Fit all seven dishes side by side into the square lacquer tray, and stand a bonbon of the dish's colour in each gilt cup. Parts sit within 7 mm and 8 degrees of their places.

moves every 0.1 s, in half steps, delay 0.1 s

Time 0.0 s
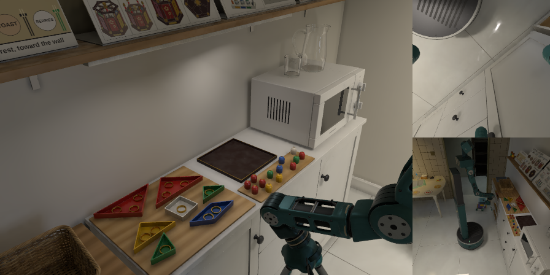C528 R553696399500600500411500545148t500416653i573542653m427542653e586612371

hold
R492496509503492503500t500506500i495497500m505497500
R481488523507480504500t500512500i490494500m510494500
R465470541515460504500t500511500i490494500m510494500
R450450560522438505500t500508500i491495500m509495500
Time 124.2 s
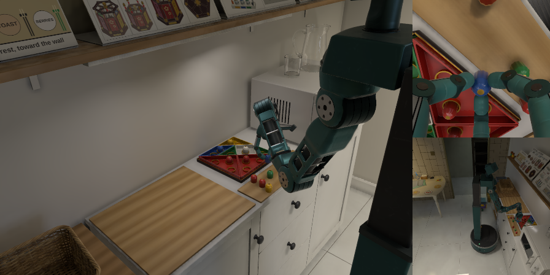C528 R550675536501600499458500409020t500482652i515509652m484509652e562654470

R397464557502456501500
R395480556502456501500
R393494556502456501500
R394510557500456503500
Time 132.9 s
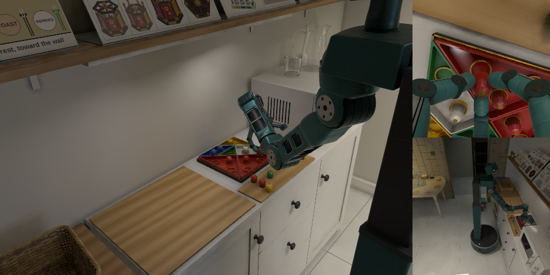C528 R550679548501600499416500445020t500483652i516509652m483510652e557645482

R500500500
hold
R499510502
R500526503
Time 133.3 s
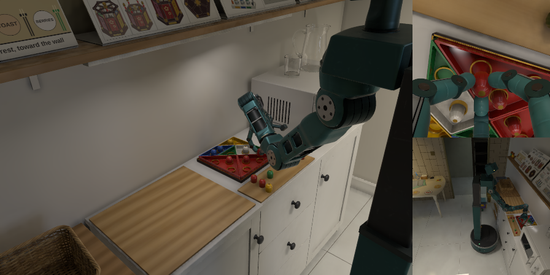C528 R550680549500600500416500445020t500483652i516509652m483510652e557646481

R500536503
R500532500502500501500
R500520500
R500508500
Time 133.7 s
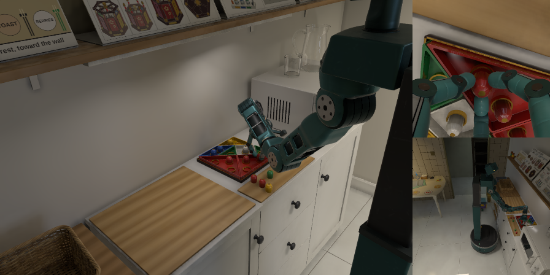C528 R550686549500600500416500445020t500483652i516509652m483510652e558647480

hold
hold
hold
Rt500504499i495497498m505497498
Rt500501500i499500500m501500500
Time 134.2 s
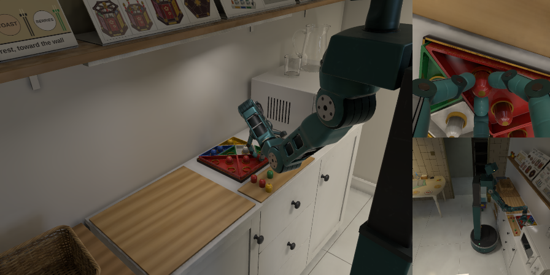C528 R550687549500600500416500445021t500483652i516509652m483510652e558647480

Rt500499500i501500500m499500500
Rt500499500i501501500m499501500
Rt500498499i502501499m498501499
Rt500497499i502501499
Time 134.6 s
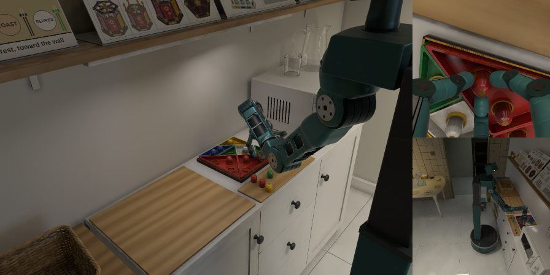C528 R550687549500600500416500445025t500481652i518510652m481511652e558647480

Rt500496500i503502500m497502500
Rt500496500m498501500
Ri502501501
Rt500498500m499500500
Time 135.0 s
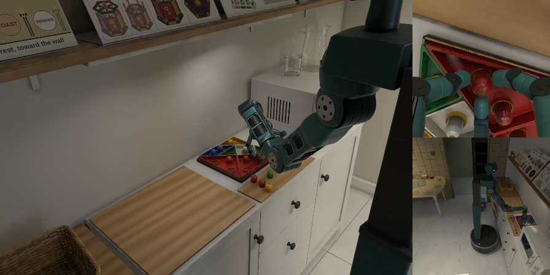C528 R550687549500600500416500445031t500476652i520512652m479512652e558647480

R500494500i501501500
R500486500
R500476500
R500466500
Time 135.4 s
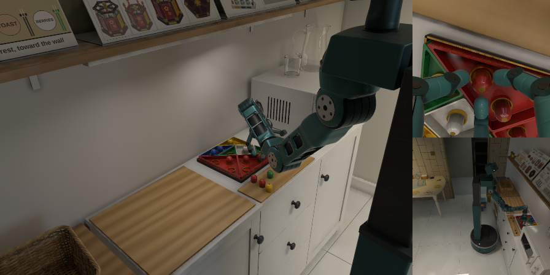C528 R550684549500600501416500445033t500475652i522512652m478512652e558646480

R496466483498484499500
R486474452498458499500
R478484427500438500500
R476486420500428500500
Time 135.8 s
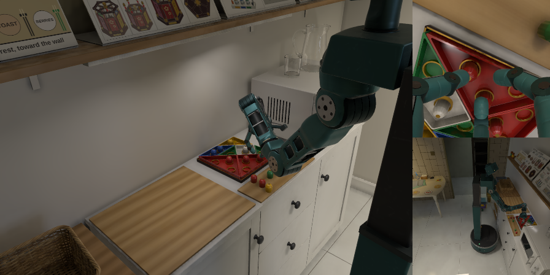C528 R548678542500600500429500429034t500475652i522513652m478512652e558649477

R476490420500426500500
R476498420499428502500
R478504421497430500500
R477508425497432500500
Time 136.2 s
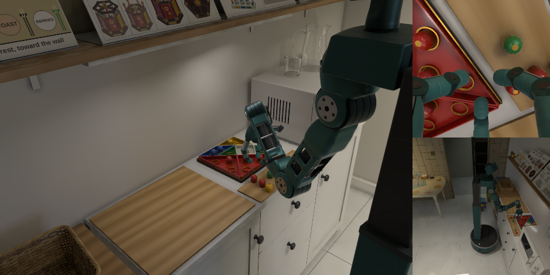C528 R542677523500600500483500401034t500475652i522513652m478512652e563660459

R480508436499442502500
R488506456500460500500
R494504476500478500500
hold
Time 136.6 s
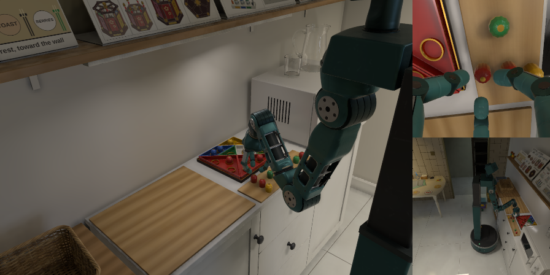C528 R539678512500600501515501401034t500475652i522513652m478512652e566663450

R500502500499498502500
hold
R500500500
R500510500
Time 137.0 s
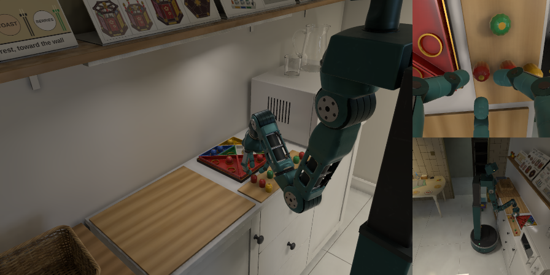C528 R539678512500600500516500401034t500475652i522513652m478512652e566663450

R500530500
R501540498498502499500
R501536498
R500524500
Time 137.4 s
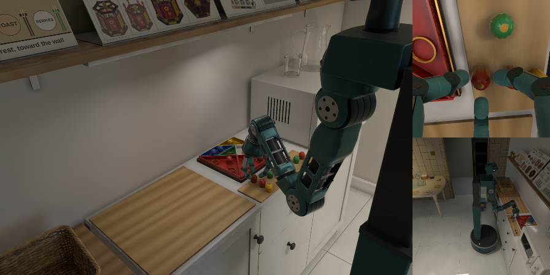C528 R539685512500600499516499401034t500475652i522513652m478512652e568664447

hold
hold
hold
Rt500504500i496498500m503498500
hold
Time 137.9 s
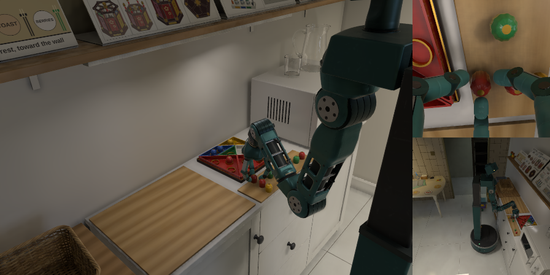C528 R539687512500600500516499401032t500476652i521512652m479512652e568664446

Rt500504500i496498500
Rt500504500i496498500m503498500
Ri496498500
Rt500504500i496498500m503498500
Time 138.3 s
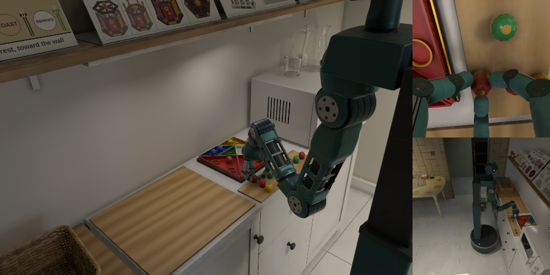C528 R539686512500600500516500401023t500481652i517510653m482510652e568664446

Rt500501499i498499499m501499499
Rt500504498i494497497m506497497
Rt500507496i490494494m510494495
Rt500508496i490494494m510494495
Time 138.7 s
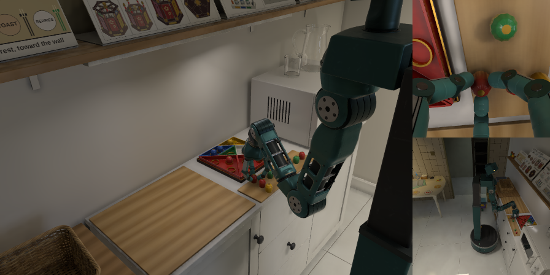C528 R539686512500600500516500401021t500482652i516509652m483510652e568664446

R500496500
R500486500t500507497i491495495
R500474500
R500466500
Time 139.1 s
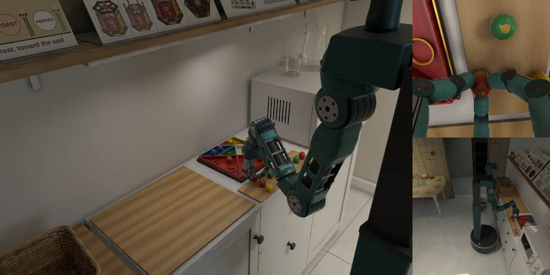C528 R539684512500600500516500401020t500482651i515509651m483510652e568664448

R479464522500518500500
R441472558500550500500
R417484579500570500500
R416494581500572500500
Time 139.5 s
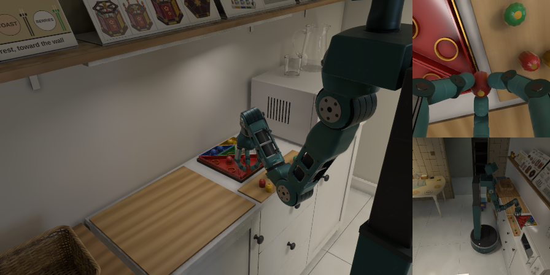C528 R529678522500600499485499401020t500482651i515509651m483510652e557657460

R434502562501556498500
R459506539503536500500
R482506519502520501500
R495504506
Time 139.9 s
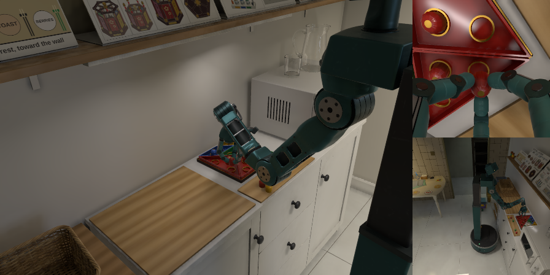C528 R519679532500600499455500411020t500482651i515509651m483510652e547650470

hold
hold
R500500500
R500510500
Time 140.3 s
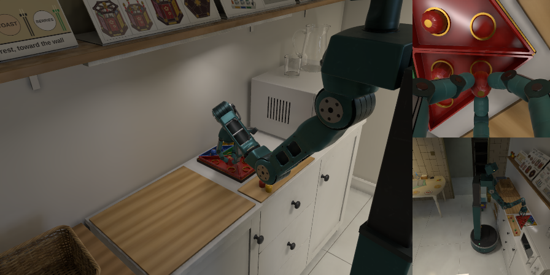C528 R518679532500600500455500411020t500482651i515509651m483510652e547650470

R500528500
R501536498
R500530500
R500520500
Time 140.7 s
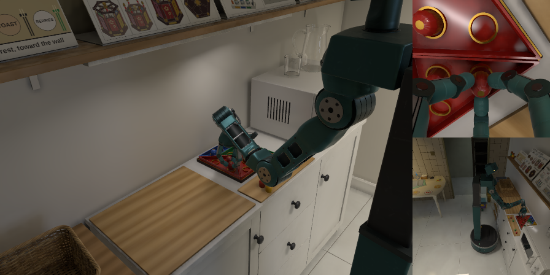C528 R518685532500600500455499411020t500482651i515509651m483510652e548651468

R500510500
hold
hold
hold
Rt500503499i495497498m505497498
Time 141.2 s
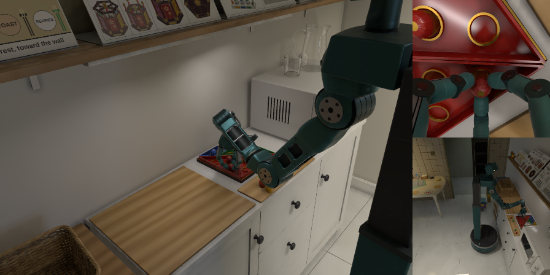C528 R518687532500600500455500411020t500482651i515509651m483510652e548651468

Rt500501500i499500500m501500500
Rt500499500i501500500m499500500
Rt500498500i501501500m499501500
Rt500498499i502501499m498501499
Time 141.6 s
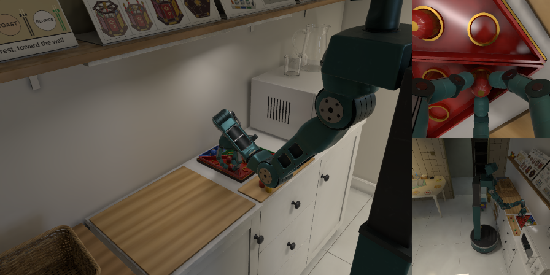C528 R518687532500600500455500411024t500480652i517510652m482511652e548651468

Rt500497500i502501500m498501500
Rt500498500i502501500m498501500
Rt500498501i503502501
R500494500t500498501m498501501
R500486500t500498501
R500474500i502501500
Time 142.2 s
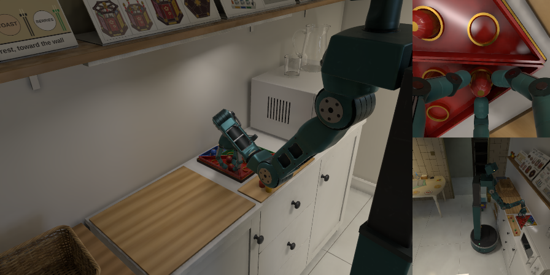C528 R518686532500600500455500411030t500477652i520512652m480512652e548651468

R500466500t500499500
R526466506500502500500
R571476518500510500500t500499500
R604486525500516500500
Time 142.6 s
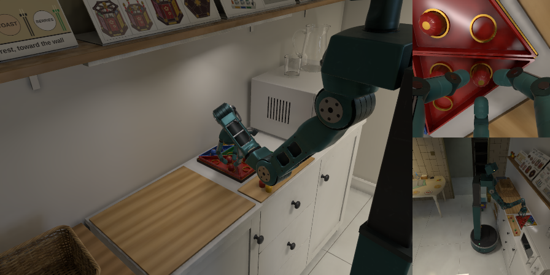C528 R522679533500600500453500411033t500475653i522513652m479512653e550651470

R613490527500518500500
R612490529500518500500
R610492528500518497500
R610496528500518497500
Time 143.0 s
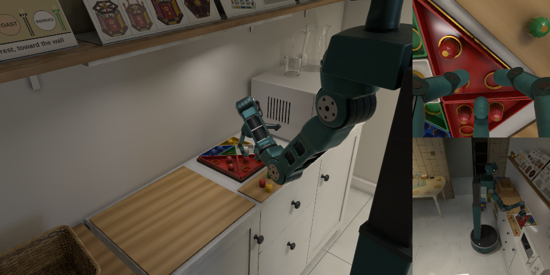C528 R547677539499600500442500419034t500475653i522513652m479512653e560652473

R612498529501518498500
R612500529500518500500
R612502529500518500500
R610504528501518498500
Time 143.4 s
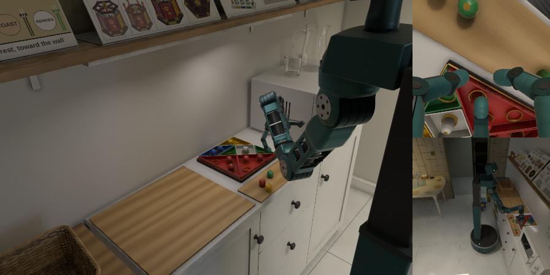C528 R571677545499600500431499427034t500475653i522513652m479512653e571652477

R606506527501516498500
R587506521501512498500
R561504515501510498500
R533502510
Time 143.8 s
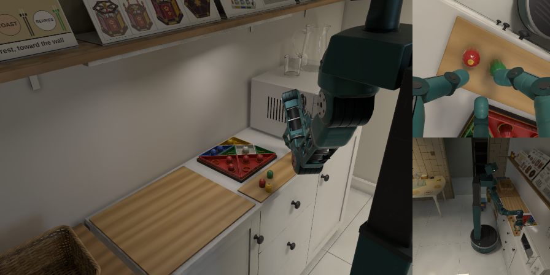C528 R590678550499600500424500435034t500475653i522513652m479512653e577650480

hold
hold
R498500499
hold
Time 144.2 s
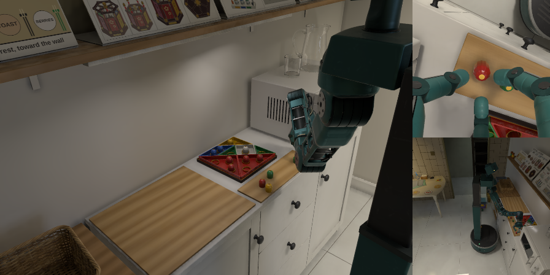C528 R595678551500600501423500436034t500475653i522513652m479512653e579649480

R500512500
R501532498498502499500
R500540497
R498534499
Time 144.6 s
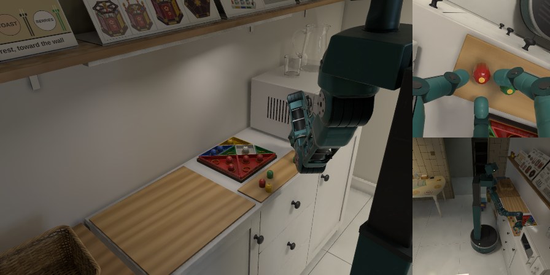C528 R595683551500600500422500437034t500475653i522513652m479512653e579651479

R500524500
hold
hold
hold
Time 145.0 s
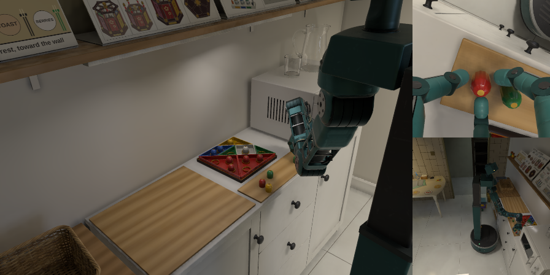C528 R595687551501600500422500437034t500475653i522513652m479512653e579651478

Rt500505500i496498500m504497500
hold
Rt500505500i496498500m505497500
Rt500505500i496498500m505497500
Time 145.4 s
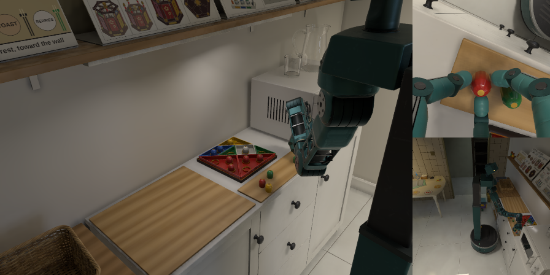C528 R595687551501600500422500437025t500480653i518511652m482510653e579651478

Rt500505500i496498500m505497500
Rt500501500i499500500m502499500
Rt500504498i495497498m506497497
Rt500508496i491495495m510494494
Rt500510495i489493494m512493493
hold
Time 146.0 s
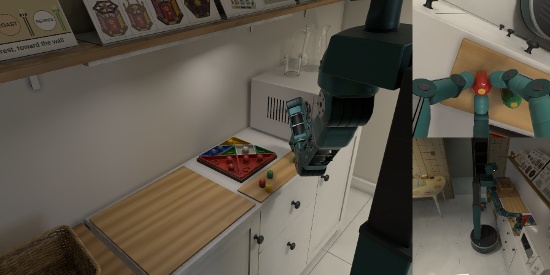C528 R595687551501600500422500437021t500482653i517510652m484509653e579651478

R500494500
R500484500t500506497i493496496m508496496
R500472500
R500462500
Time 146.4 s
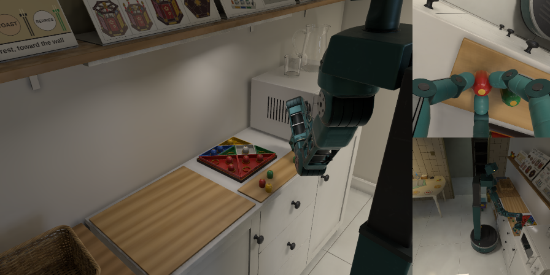C528 R595684551501600500422500437021t500482652i517510652m484509653e579651479

R475456505500498500500i493496497
R432458516499494502500
R395466522500490500500
R381478523500488500500
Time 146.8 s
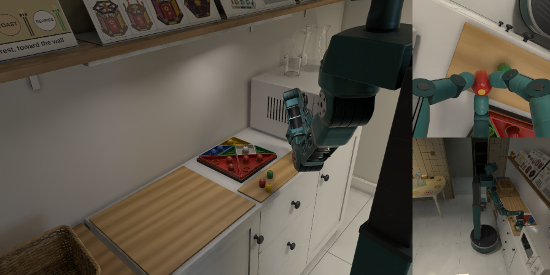C528 R585675553500600500424500435021t500482652i517510652m484509652e573647483

R378488517500488500500
R379492513499488502500
R379494507499490502500
R380498503500490500500
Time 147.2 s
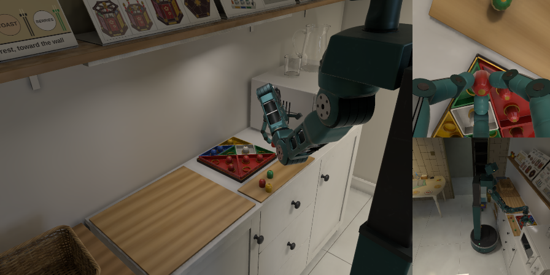C528 R559673557500600499430500428021t500482652i517510652m484509652e561642487

R379500495502488501500
R378502489502488501500
R381504483502488501500
R380506478499488502500
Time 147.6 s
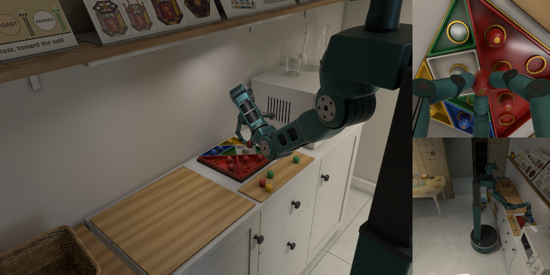C528 R532673555501600500437500423021t500482652i517510652m484509652e547637486

R384512473499488502500
R390518472502488501500t500507497i492495496m509495495
R410520476502490501500i491495496m510495495
R443520484t500508497i491494496
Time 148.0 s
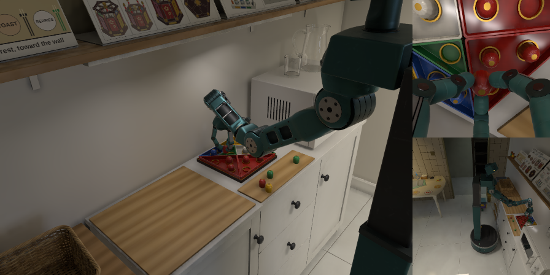C528 R508676550501600500444500417021t500482652i517510652m485509652e536632484

R472516492499498502500t500509496i490494495m511494494
R491508498i490494495
Rt500506498i493496497m508496497
hold
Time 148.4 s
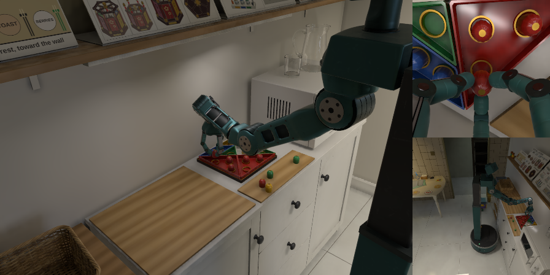C528 R502679548500600499445500416020t500482652i517510652m485509652e534631483

hold
R497508500503498500500m508496496
R494518500
R496524499
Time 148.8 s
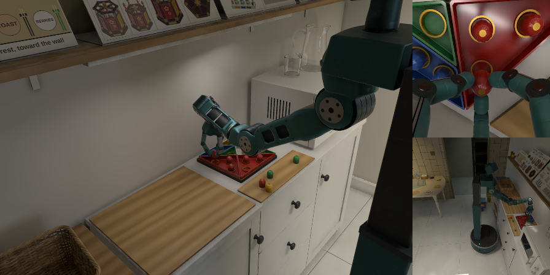C528 R502680548500600500446500416021t500482653i517510652m484509653e534632483

R499524502
R500524500
R500518500
R500510500
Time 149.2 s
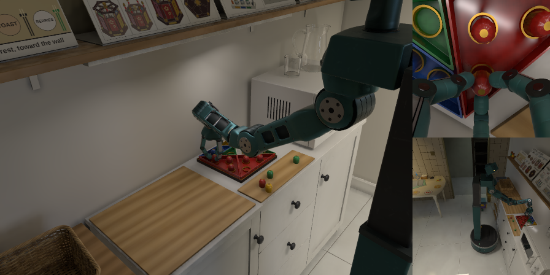C528 R502686548500600500446500416021t500482653i517510652m484509652e534632482

hold
Rt500507497i492495496m509495496
Rt500506497i493495497m508496496
Rt500505498i495496498m506497497
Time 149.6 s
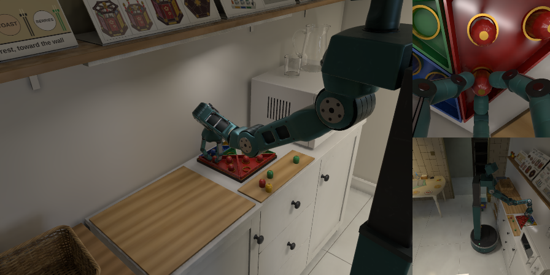C528 R502686549500600501446501416021t500482653i517510652m485509652e534632482

Rt500502499i498499499m502499499
Rt500499500i501500500m499500500
Rt500499500
Rt500498500i501501500m499501500
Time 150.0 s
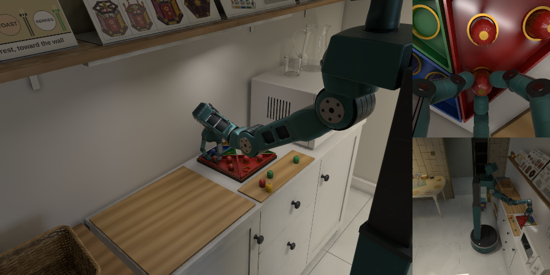C528 R502686549500600501446501416023t500481653i518510652m484509653e534632482

Rt500498500i502501500m498501500
Rt500495500i505503500m495503500
hold
Ri502501500
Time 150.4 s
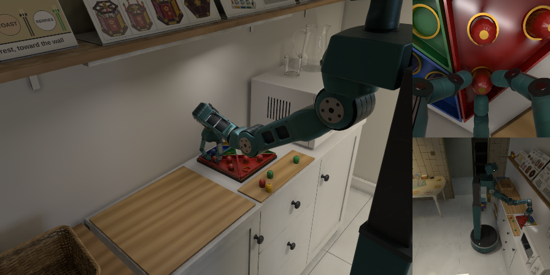C528 R502686549500600501446501416028t500478653i520512652m481511653e534632482

Rt500497500
Rt500497500
R500492500
R500482500t500497501
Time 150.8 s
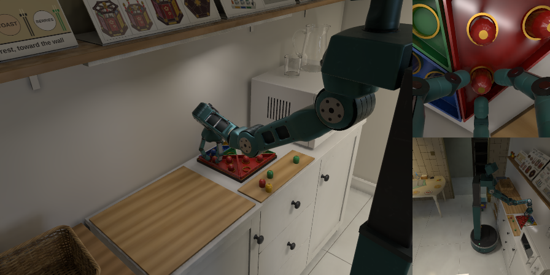C528 R502686548500600501446501416035t500475652i522513652m478513653e534632482

R500472500
R508466499t500501500
R551470499500504500500
R599482494498508499500
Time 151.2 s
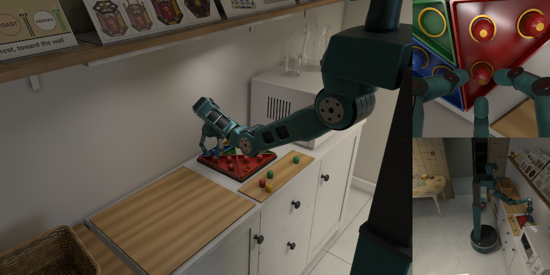C528 R506679548500600501445501416035t500474652i522513652m478513653e536634482

R623488494498508499500
R627490492500508500500
R627492492500510500500
R627494492498510499500
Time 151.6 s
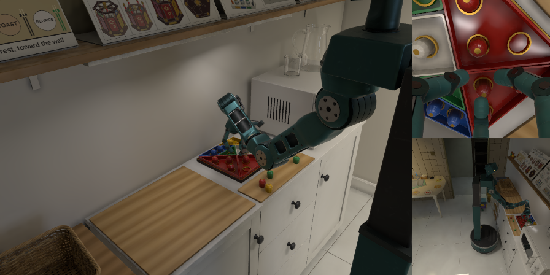C528 R533677547499600501440501420035t500475652i522513652m478513653e551645479

R626496494498508499500
R626500494498508499500
R627502492498510499500
R627504492498510499500
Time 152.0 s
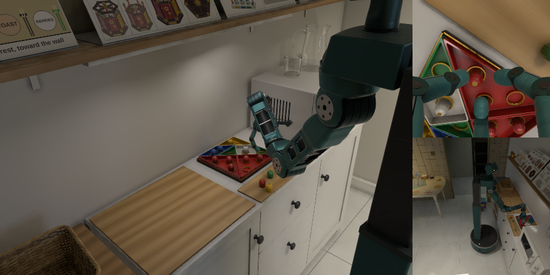C528 R557676545500600500435500424035t500475652i522513652m478513653e561650477

R623506494498508499500
R612506495500508500500
R582506496501506498500
R552504497
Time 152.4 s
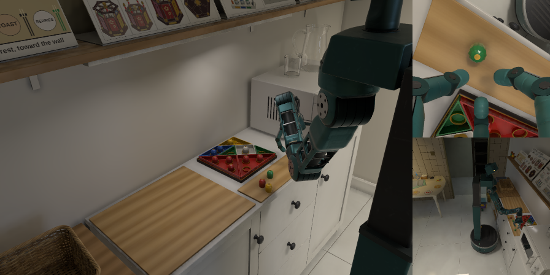C528 R584678544499600500430500428035t500475652i522513652m478513653e575653474

R524502499
R506500500500502500500
hold
R500500500
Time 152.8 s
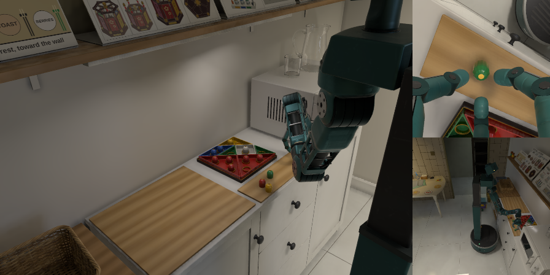C528 R587678543500600500430500429035t500475652i522513652m478513653e576654474

R500504500
R501520498
R501538498
R501540498
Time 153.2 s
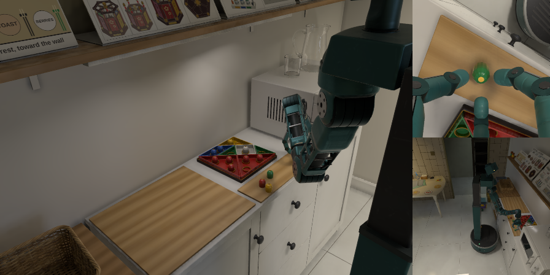C528 R587682543500600500430500429035t500475652i522513652m478513653e576655472

R500530500
R500516500
hold
hold
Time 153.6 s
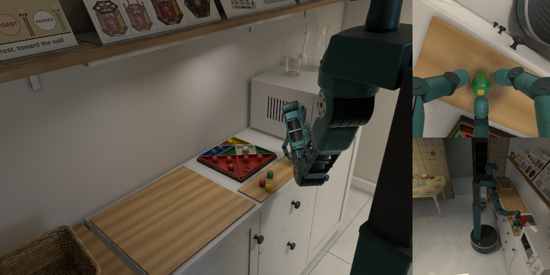C528 R587686543500600500430500429034t500475652i522513652m478513653e577656471

Rt500502500i498499500m503498500
Rt500505500i496498500m505497500
Ri496498500
Rt500505500i496498500m505497500
Rt500505500i496498500m505497500
Rt500502500i496498500m501499499
